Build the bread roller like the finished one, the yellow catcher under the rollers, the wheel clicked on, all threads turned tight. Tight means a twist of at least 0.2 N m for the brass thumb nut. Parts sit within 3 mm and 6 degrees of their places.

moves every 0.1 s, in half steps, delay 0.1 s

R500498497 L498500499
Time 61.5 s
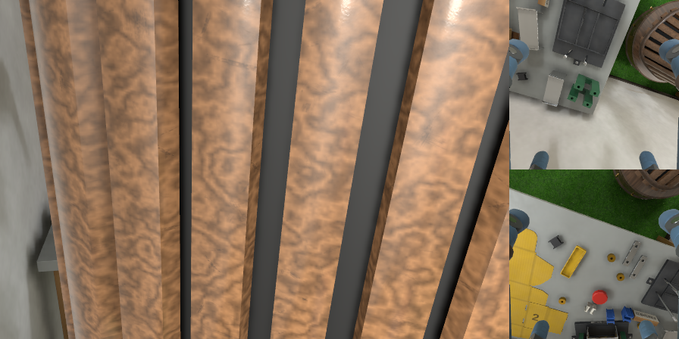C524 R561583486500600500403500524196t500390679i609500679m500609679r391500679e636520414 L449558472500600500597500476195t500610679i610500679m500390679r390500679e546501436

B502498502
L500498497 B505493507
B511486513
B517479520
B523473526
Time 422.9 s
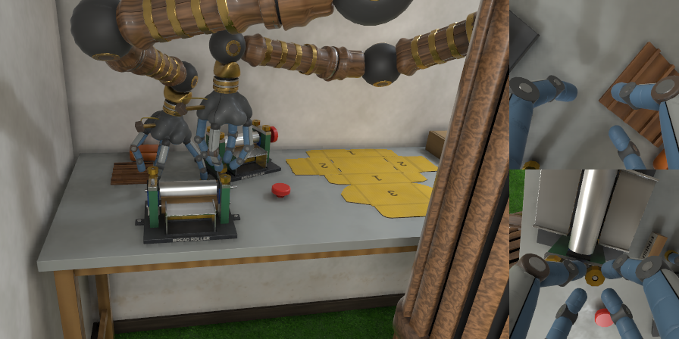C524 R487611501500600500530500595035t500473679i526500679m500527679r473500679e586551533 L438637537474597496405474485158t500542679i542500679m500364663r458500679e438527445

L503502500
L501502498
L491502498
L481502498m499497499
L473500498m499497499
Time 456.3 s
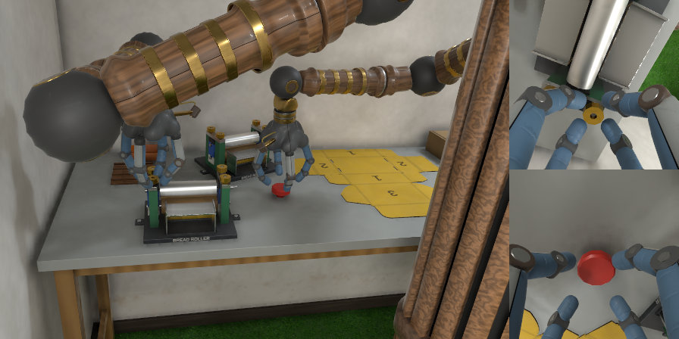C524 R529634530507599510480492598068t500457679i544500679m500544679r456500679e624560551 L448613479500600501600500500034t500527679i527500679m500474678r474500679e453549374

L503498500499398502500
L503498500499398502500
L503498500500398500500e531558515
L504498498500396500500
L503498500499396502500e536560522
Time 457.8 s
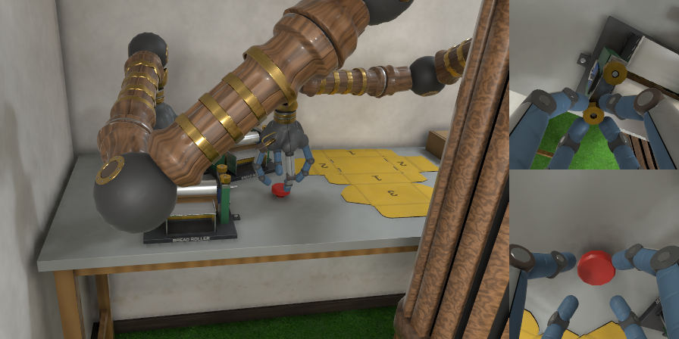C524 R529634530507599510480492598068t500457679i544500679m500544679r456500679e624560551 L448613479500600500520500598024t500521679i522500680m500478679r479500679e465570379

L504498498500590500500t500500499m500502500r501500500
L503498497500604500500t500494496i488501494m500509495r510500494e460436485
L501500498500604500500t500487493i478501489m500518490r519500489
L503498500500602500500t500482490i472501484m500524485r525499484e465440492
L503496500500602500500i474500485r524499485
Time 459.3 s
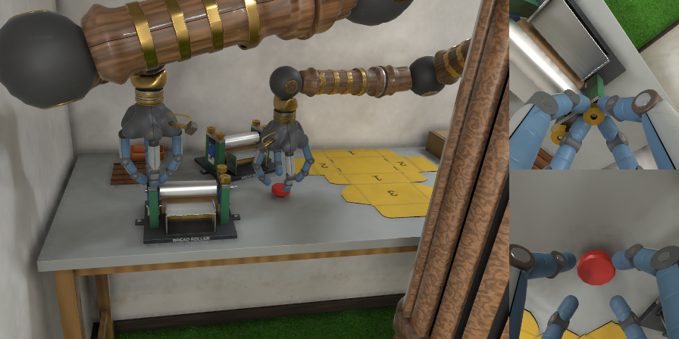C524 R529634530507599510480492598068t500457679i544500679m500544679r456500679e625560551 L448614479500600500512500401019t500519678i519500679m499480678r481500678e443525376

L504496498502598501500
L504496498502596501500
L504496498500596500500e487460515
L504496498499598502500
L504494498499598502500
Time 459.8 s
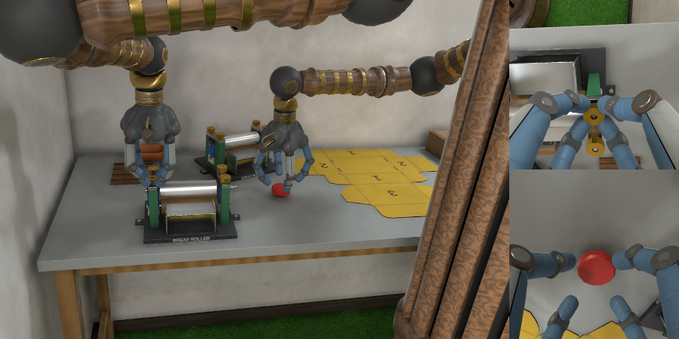C524 R529634530507599510481492598068t500457679i544500679m500544679r456500679e625560551 L448614479500600500428500431019t500519678i519500679m499480678r481500678e440514379

L504494498500598500500e490462518
L504496498500598500500
L504494498500598500500
L504494498500598500500e493466515
L504496498500596500500
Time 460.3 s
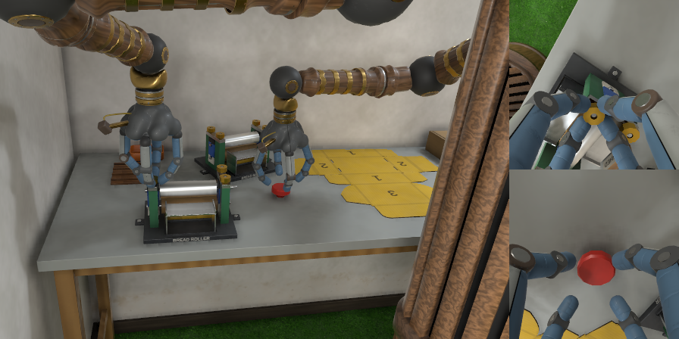C524 R529634530507599510480492598068t500457679i544500679m500544679r456500679e625560551 L448614479500600500402500518019t500519678i520500679m500480678r481500678e438504382

L504496498500596500500
L504494498500598500500
L504494498500598500500e495468519
L504494498502598501500
L504494498502598501500
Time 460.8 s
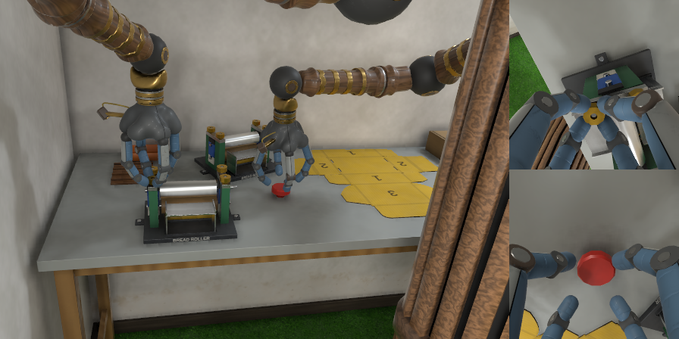C524 R529634530507599510480492598068t500457679i544500679m500544679r456500679e625560551 L448614479500600500455500589019t500519678i520500679m500480678r481500678e436495386

L504494498500598500500
L504494498500574500500e497478516
L503494497500534500500
L504494498500508500500i476500486m501523486r524501485
hold
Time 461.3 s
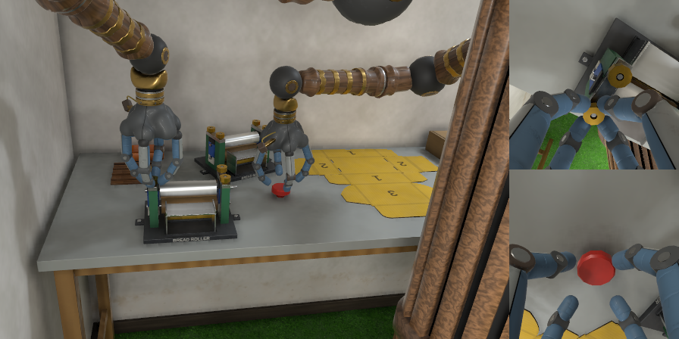C524 R529634530507599510480492598068t500457679i544500679m500544679r456500679e625560551 L448614479500600500507500600019t500519678i520500679m500480678r481500678e436491389

L504494498500500500500
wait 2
Lt500492496i487500494m500512494r512501494
L503494497500498500500t500501500i499500500m500501500r501500500
L503494497500494500500i501500500m500499500r499500500
L503496500500484500500t500501499i501500499m500498499r499500499
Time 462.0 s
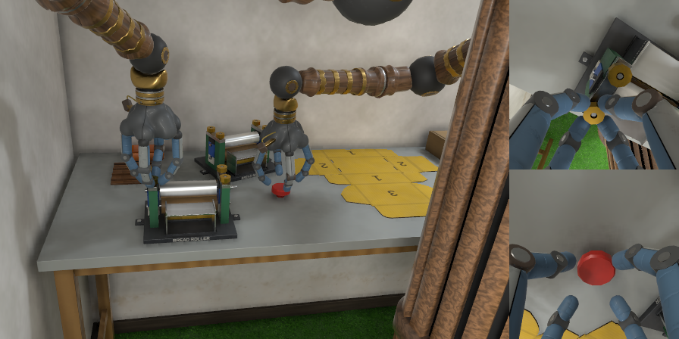C524 R529634530507599510480492598068t500457679i544500679m500544679r456500679e625560551 L448613478500600500505500600023t500522679i522501680m501479679r479500679e436491388

L503498500500452500500t500501499i501499499m500498499r498500499
L501498498500418500500t500502499i502499499m500497499r497500499
L503498497500404500500t500504500i505499499m500495500r495500500e501524493
L504498498500402500500m500496501
L503498500500404500500t500502501i503500500r497500501
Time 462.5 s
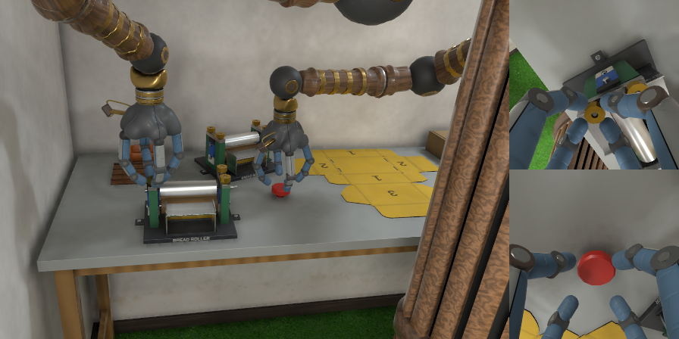C524 R529634530507599510480492598068t500457679i544500679m500544679r456500679e624560551 L448613478500600500438500578032t500525678i526500678m501474678r475500678e437496385

L503498500500404500500
L503498500500402500500
L501498498500402500500t500501500e504534493
L503500497500404500500
L503498500500404500500
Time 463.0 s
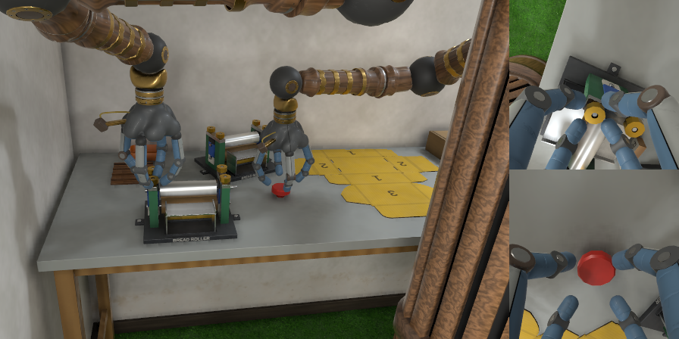C524 R529634530507599510480492598068t500457679i544500679m500544679r456500679e624561551 L448613478500600500401500488034t500527679i527500678m501473678r474500679e438506381

L503498500500402500500e505536494
L501498498500402500500
L503498500500404500500
L504498498500404500500e508540494
L503498500500402500500
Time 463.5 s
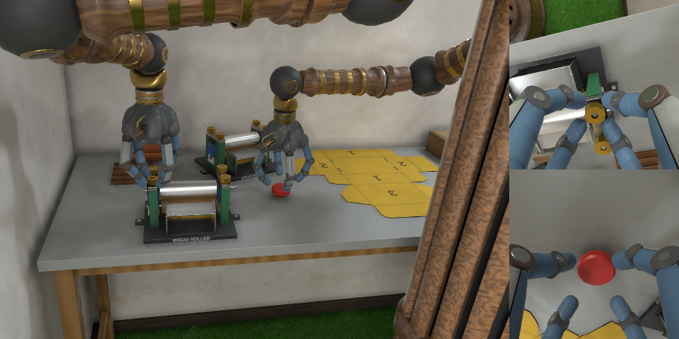C524 R529634530507599510480492598068t500457679i544500679m500544679r456500679e625560551 L448613479500600501442500418034t500527679i527500678m501473678r474500679e440516378

L503498500500402500500e508538496
L503498500500402500500
L501498498500404500500
L504500498500404500500
L504498498500402500500e513542497
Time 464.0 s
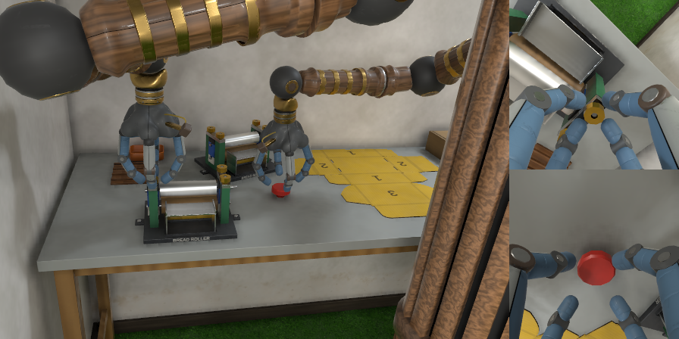C524 R529634530507599510480492598068t500457679i544500679m500544679r456500679e625560551 L448613479500600501531501405034t500527679i527500678m501473678r474500679e444528375

L503498500500402500500
L501498498500404500500
L503498500500402500500
L503498500500398500500e517550504
L503498500500398500500
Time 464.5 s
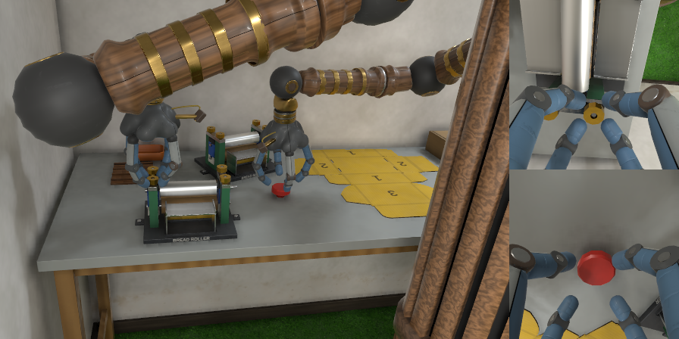C524 R529634530507599510480492598068t500457679i544500679m500544679r456500679e624560551 L448613479500600501595500470034t500527679i527500678m501473678r474500679e449541374

L504498498500398500500
L503498497500398500500e525554508
L501498498500398500500
L503498500499400502500
L503500500499400502500e529556516
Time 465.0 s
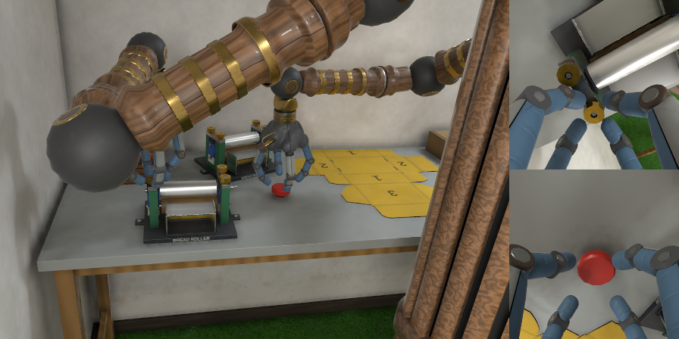C524 R529634530507599510480492598068t500457679i544500679m500544679r456500679e624560551 L448613479500600501578500562034t500527679i527500678m501473678r474500679e457557375

L503500500500396500500
L503498500500394500500e535560521
L504498498499422502500
L504498498499466502500
hold
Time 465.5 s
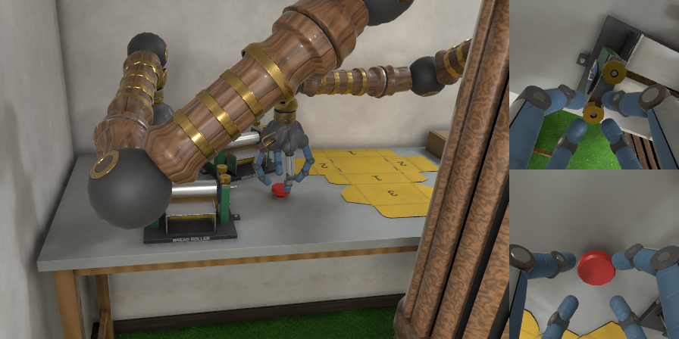C524 R529634530507599510480492598068t500457679i544500679m500544679r456500679e624560551 L448613479500600500514500599034t500527679i527500678m501473678r474500679e465570379

hold
Lt500497500i497500500m499503500r503500500
L503498500500502500500t500495500i496500500m499504500r505500500
L503498500500506500500t500495500i496500500m500504500r505500500
L501498498500518500500t500495500i495500500m500505500r505500500
L501498498500552500500t500495500i495500500m500505500r505500500e476466491
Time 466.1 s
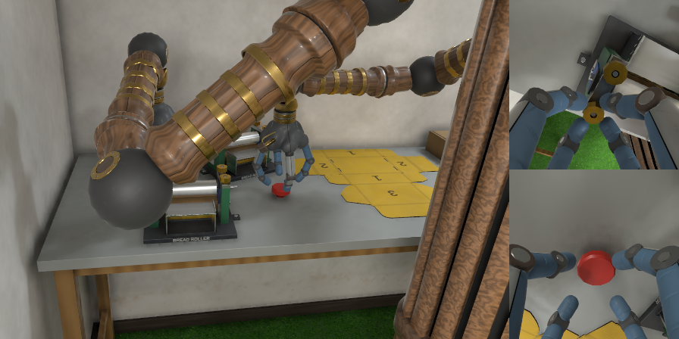C524 R529634530507599510480492598068t500457679i544500679m500544679r456500679e624560551 L448613479500600500518500598026t500522679i524500679m500477679r478500679e464569379

L501498498502588501500t500500499i500501500m500502500r501500500
L504498498500602500500t500494496i492501495m501509495r510500494e462438487
L504498498500604500500t500487492i483501489m501518489r519499488
L503498500500602500500t500482490i475500485m500524485r525499484e465438492
L503496500500602500500i477500486r523500486
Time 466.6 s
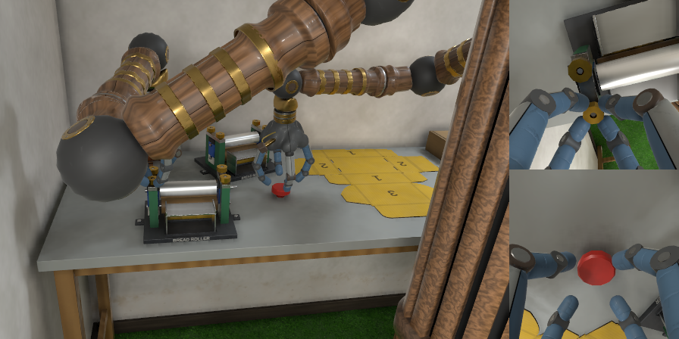C524 R529634530507599510480492598068t500457679i544500679m500544679r456500679e624560551 L448614478500600500590501543020t500520678i521500678m501480678r481499678e454552375

L503494500500602500500i477500487e470442496
L503494500501602498500
L503494500501600498500e475444502
L503494500500598500500
L503494500500598500500
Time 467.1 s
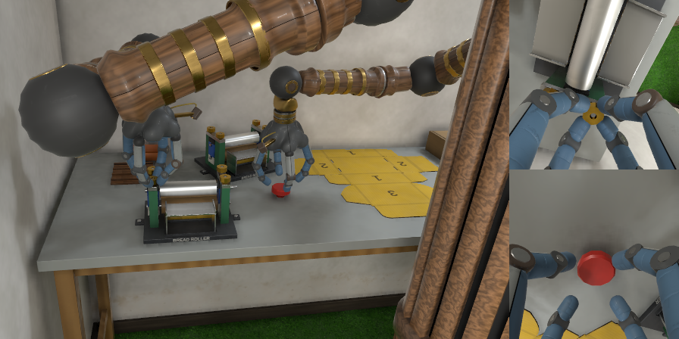C524 R529634530507599510480492598068t500457679i544500679m500544679r456500679e624560551 L448614478500600500591500459020t500519678i521500678m500480678r481500678e447537374

L503494500500598500500e481454508
L503494500500598500500
L506494499500598500500e481450510
L506494499500598500500
L506494499500598500500
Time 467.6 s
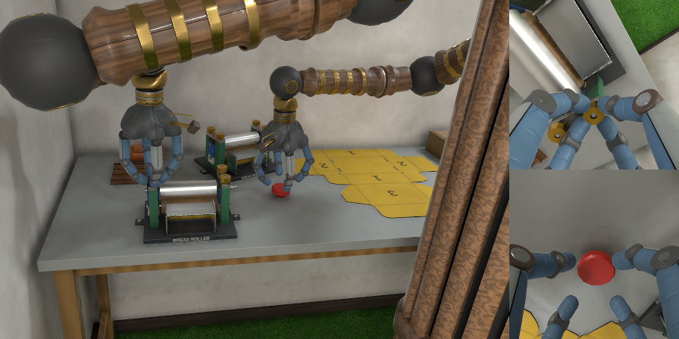C524 R529634530507599510480492598068t500457679i544500679m500544679r456500679e625560551 L448614479499600500521500402020t500519678i520500678m500480678r481500678e443524376

L506494499500596500500i478499487r523502486e486456514
L504494498500596500500
L504494498500598500500
L504494498500598500500
L504494498500598500500
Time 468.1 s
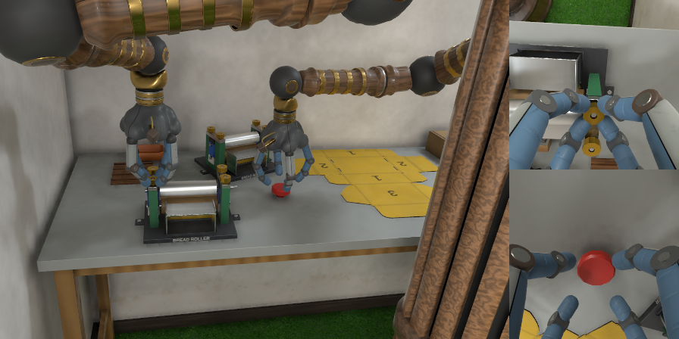C524 R529634530507599510481492598068t500457679i544500679m500544679r456500679e625560551 L448614479500600500434500425020t500520678i520500678m500480678r481500678e440513379

L504494498500598500500e490460515
L504494498500596500500
L504494498500596500500
L505494497500598500500
L505494497500598500500e492464519
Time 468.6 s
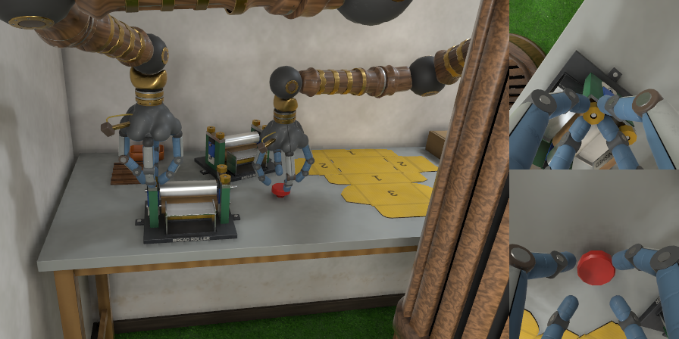C524 R529634530507599510480492598068t500457679i544500679m500544679r456500679e625560551 L448614479500600500400500508020t500520678i520500678m500480678r481500678e438504382

L504494498500598500500
L504494498499598502500
L503494497502596501500
L503494497500596500500e496470517
L503494497500598500500
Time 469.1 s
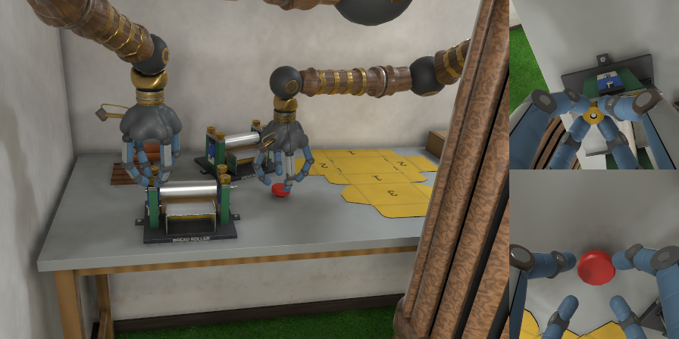C524 R529634530507599510480492598068t500457679i544500679m500544679r456500679e625560551 L448614479500600501447499585020t500520678i520500678m500480678r481500678e436495387

L503494497500598500500
L503494497500574500500
L503494497499536502500
hold
hold
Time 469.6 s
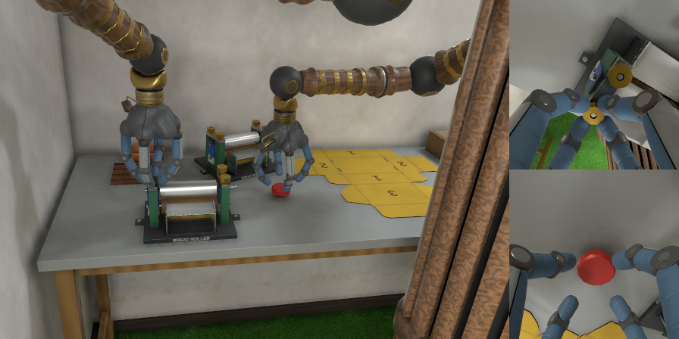C524 R529634530507599510481492598068t500457679i544500679m500544679r456500679e625560551 L448614479500600500507500600020t500520678i520500678m500480678r481500678e436491389

Lt500488494i483499491m499517490r517501491
L503494500500498500500t500496498i494499497m500506497r506500497
L503494500500492500500t500501500i501500500m500499500r499500500
L501494498500482500500m500499500
L503494497502452501500t500502499i501500499m500499499r499501499e501510496
L504496498502420501500t500502499i502500499m500498499r498500499
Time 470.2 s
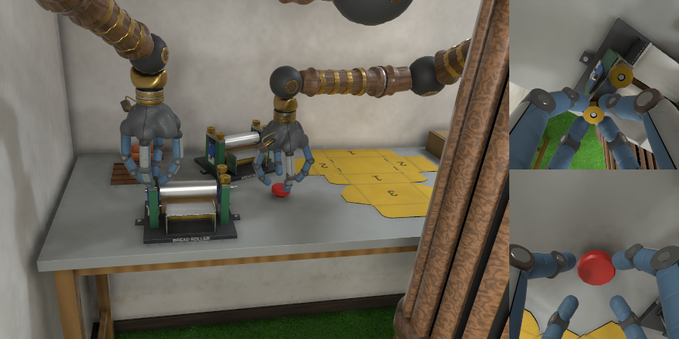C524 R529634530507599510480492598068t500457679i544500679m500544679r456500679e625560551 L448613479500600500496500600024t500522679i522500678m501479678r479500679e436492388

L503498500500404500500t500503500i503500500m500497500r497500500
L501500498500402500500t500502500r497500500e501532493
L503500500500402500500
L504498498500402500500t500501500m500498500r498500500e502530491
L504498498500404500500i501499501m500498501r498500501
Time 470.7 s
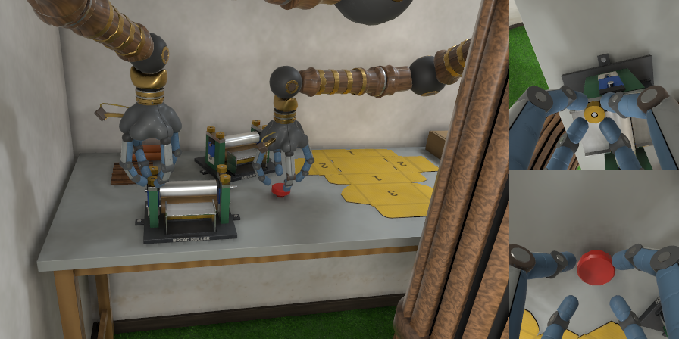C524 R529634530507599510480492598068t500457679i544500679m500544679r456500679e624560551 L448614479500600500419500558029t500525678i525501678m501476678r476500678e437500384

L501496498500404500500t500502501r498500501
L501498498500402500500i501500501e503530490
L503498500500402500500i501500500m499499500
L503498500500404500500r499500500
L503500500500404500500
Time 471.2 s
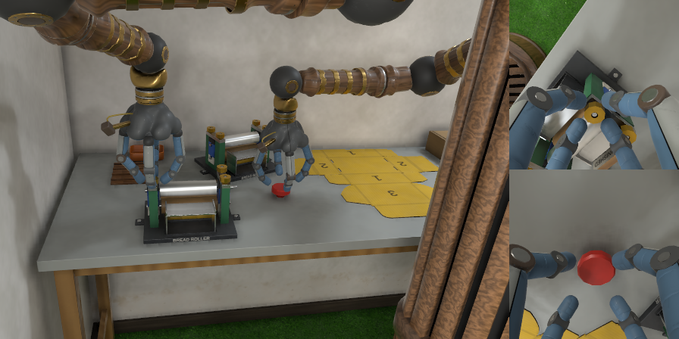C524 R529634530507599510480492598068t500457679i544500679m500544679r456500679e625560551 L448613479500600500405500470033t500527679i526500679m500474679r474500679e439509380

L503498500500402500500
L504498498500402500500e507536495
L503498497500404500500
L503498500500404500500
L503498500500402500500
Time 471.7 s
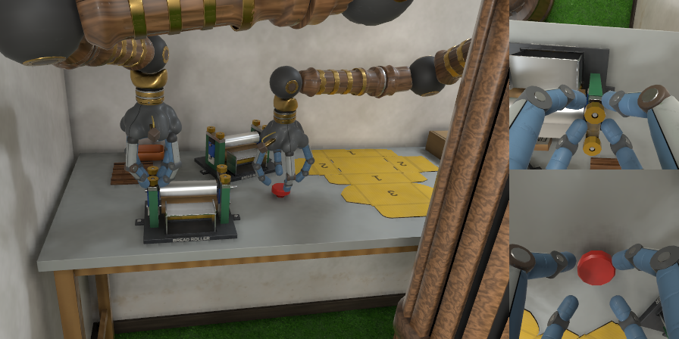C524 R529634530507599510480492598068t500457679i544500679m500544679r456500679e625560551 L448613478500600500467500406034t500527679i527500679m500473679r473500679e441519377

L503498500500402500500e510540498
L501498498500404500500
L501498498500404500500
L504498498500402500500e514546499
L504500498500402500500
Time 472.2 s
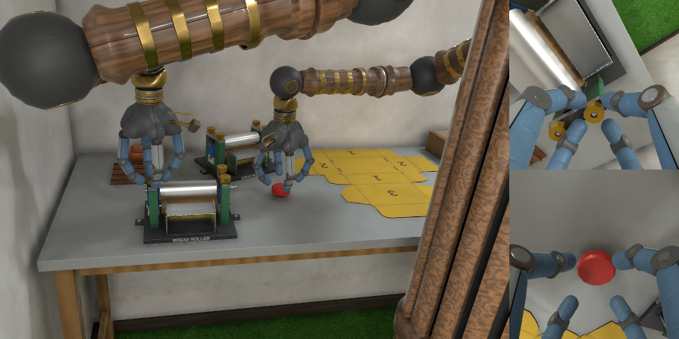C524 R529634530507599510480492598068t500457679i544500679m500544679r456500679e624560551 L448613478500600500556500417034t500527679i527500679m500473679r473500679e445531375

L503498500500404500500
L503498500500404500500e517548501
L501498498499400502500
L503498500500398500500
L503498500500398500500e523554506
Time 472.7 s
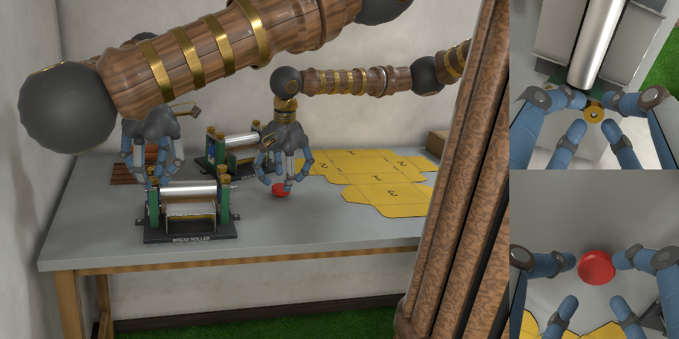C524 R529634530507599510480492598068t500457679i544500679m500544679r456500679e624560551 L448613479500600500600500497034t500527679i527500679m500473679r473500679e451546374

L504498498500400500500
L501498498499400502500
L503500500499398502500e528558513
L503500500500396500500
L503498500500396500500e534560518
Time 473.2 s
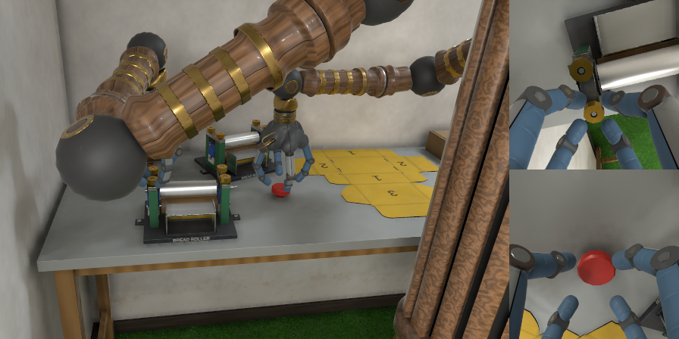C524 R529634530507599510480492598068t500457679i544500679m500544679r456500679e624560551 L448613479500600500558500581034t500527679i527500679m500473679r473500679e460562376

L504498498499418502500
L504498498499460502500
L503498500
hold
hold
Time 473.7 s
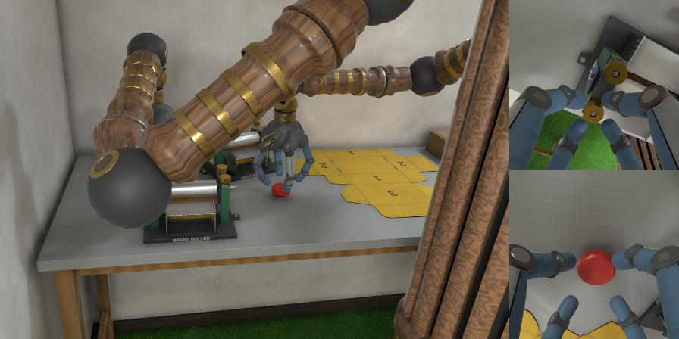C524 R529634530507599510480492598068t500457679i544500679m500544679r456500679e624560551 L448613479500600500514500599034t500527679i527500679m500473679r473500679e464569379

Lt500495500i496500500m500504500r505500500
L503498500502502501500
L503498500502506501500t500495500i495500500m500504500r505500500
L503498497500518500500t500495500i495500500m500505500r505500500
L503498497499552502500t500495500i495500500m500505500r505500500e474462494
L501498498499588502500t500498499i498500499m501501499r501500499
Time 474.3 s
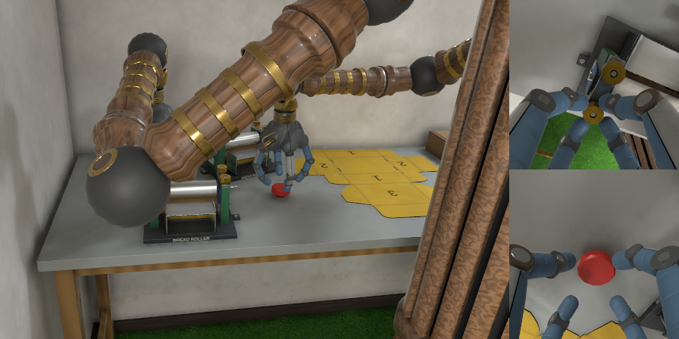C524 R529634530507599510480492598068t500457679i544500679m500544679r456500679e624560551 L448613479500600501526499597024t500521680i522500680m499478679r479500679e462565377

L503498497500604500500t500491494i488500493m501511493r512500493e461436488
L503498497500604500500t500484490i478501486m501522486r522499486
L501496498500602500500t500479488i471501482m501528483r529499482e465438495
L503496500500604500500i472500483r527499483
L503496500500604500500t500481489r527501483
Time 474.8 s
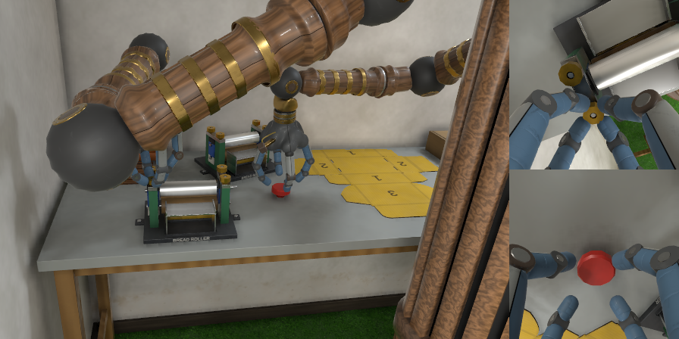C524 R529634530507599510480492598068t500457679i544500679m500544679r456500679e624560551 L448614479499600500594501534020t500519678i520501678m500480678r481499678e452548374

L503494500500602500500m499526484e472442500
L503494500500600500500
L503494500500600500500
L503494500500598500500e478448508
L503494500500596500500
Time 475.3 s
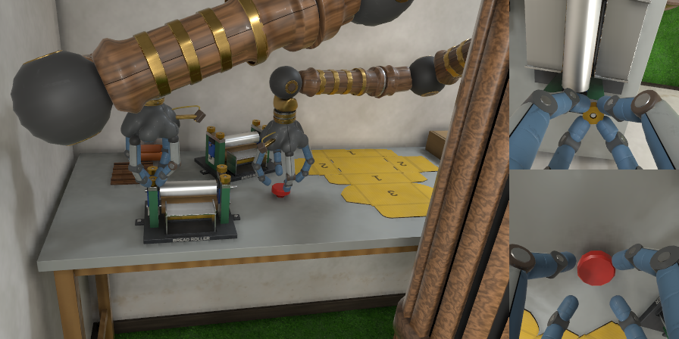C524 R529634530507599510480492598068t500457679i544500679m500544679r456500679e624560551 L448614478499600500582501442020t500519678i520500678m501480678r481499678e446534374

L503494500500598500500
L503494500500598500500e483452512
L504494501500598500500i473498483m498526484r526503484
L504494501500598500500
L506494499500596500500e486458514
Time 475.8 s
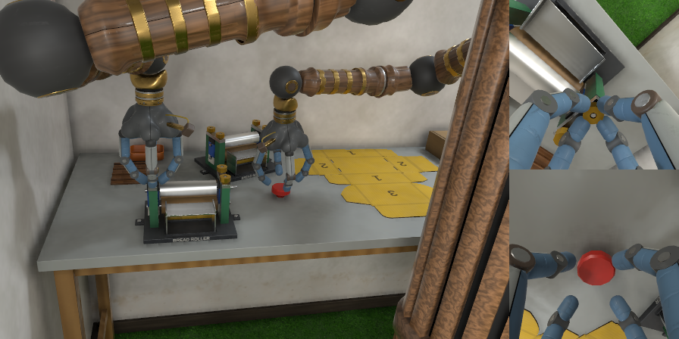C524 R529634530507599510480492598068t500457679i544500679m500544679r456500679e625560551 L448614478500600500502500400020t500519678i520500678m500480678r481500678e442521377

L506494499500596500500
L504494498500598500500
L504494498500598500500m501526484r527501483e489458517
L506494499500598500500t500481488i474502483r527498482
L506494499500598500500i474504484m507526484r527495483
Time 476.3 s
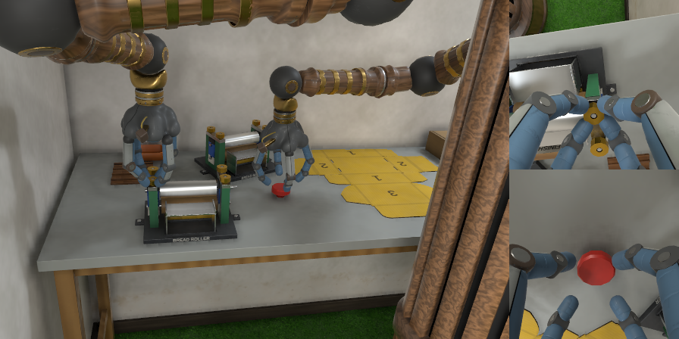C524 R529634530507599510481492598068t500457679i544500679m500544679r456500679e625560551 L448614479500600500421500438019t500519678i520496678m494480678r481505678e439510380

L504494498500598500500i475507484m509525485r527491483
L506494499500598500500i476510485m511525485r527489483e492466519
L506494499500598500500i476512485m513524485r526488483
L506494499500598500500i477514485m514524485r526487483
L506494499500598500500i476515485m515524485r525485484e494470516
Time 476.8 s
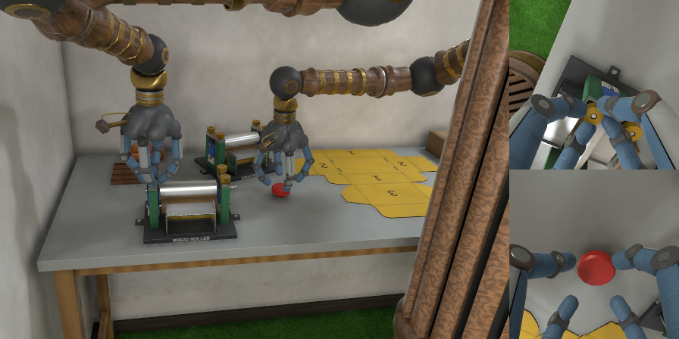C524 R529634530507599510480492598068t500457679i544500679m500544679r456500679e625560551 L448614479499600500403499526018t500519678i518493677m492481677r482508677e437501384

L507494498501596498500t499482489i477516485m516524485r525483484
L505494497500576500500t499481488i475520484m518523485r522482485
L502494494500550500500t499482489i474524483m519521486r520480486
L502494494500536500500t499481489i474526483m521520486r519478487
L503498497500496500500
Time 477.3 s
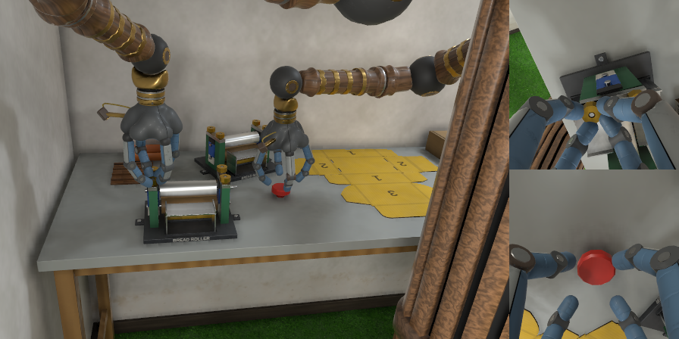C524 R529634530507599510481492598068t500457679i544500679m500544679r456500679e625560551 L448614479500600500440500580014t500518678i519488677m491484676r486509675e436496386

Lt499481489m523520486r518477487
Lt499481489
Lt498481488i473525482
Lt498481488
L501498496t498481488m522521485
L501498496500510500500t498481488
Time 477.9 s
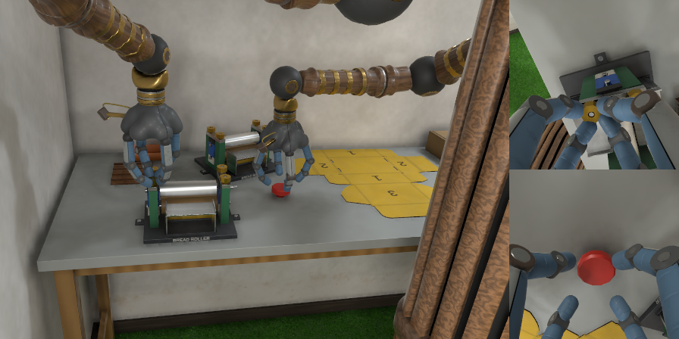C524 R529634530507599510480492598068t500457679i544500679m500544679r456500679e624560551 L449614479500600500436500577014t500518678i520489677m492484676r486508676e436497386

L501498496500522500500t498481488
L501498496500526500500t498481488
L501498496500528500500t498481488r518478488
L501498496500528500500t498481488
L499498494500528500500t498481488
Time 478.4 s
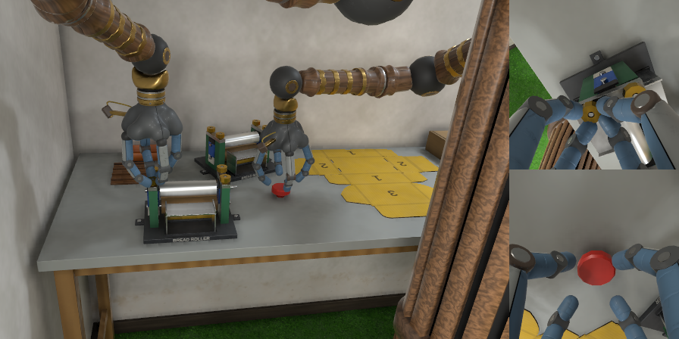C524 R529634530507599510480492598068t500457679i544500679m500544679r456500679e624560551 L449614479500600500453499588014t500518678i519487677m492484676r487508675e436496387

L499498494500520500500t498482489
Lt498482489e499494504
Lt498481488
Lt498481488
L501498498500500500500t498481488m523520486
